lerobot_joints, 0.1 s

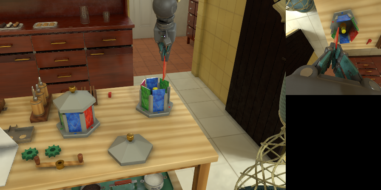R joints 148 22 26 118 -57 -67 156, 617 -233 275, -7 -36 -93, 98 -22 1, 3. Torso joints 606. Camera 682 757 641, 3 -87 -50, -100 -3 0
{"j1.pos": 148.0, "j2.pos": 22.2, "j3.pos": 26.2, "j4.pos": 118.2, "j5.pos": -56.7, "j6.pos": -67.3, "j7.pos": 155.8, "grip.pos": 3, "t1.pos": 606.2}

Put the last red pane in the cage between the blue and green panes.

{"j1.pos": 148.0, "j2.pos": 21.9, "j3.pos": 26.1, "j4.pos": 120.5, "j5.pos": -55.9, "j6.pos": -65.9, "j7.pos": 159.5, "grip.pos": 0, "t1.pos": 605.5}
